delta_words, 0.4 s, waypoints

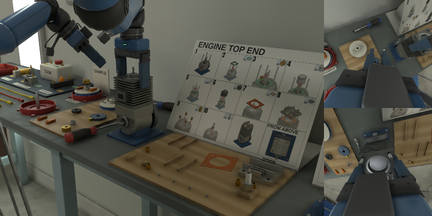R -84 254 1012, 0 100 1, 74 0 -67, 80. L -199 225 1154, 65 74 15, 23 0 -97, 24. Base. Camera 415, 0 31 95, 100 0 0

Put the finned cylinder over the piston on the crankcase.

R left 1 down 5 near 1 tipnear 1 open 11 L away 1 B500500500
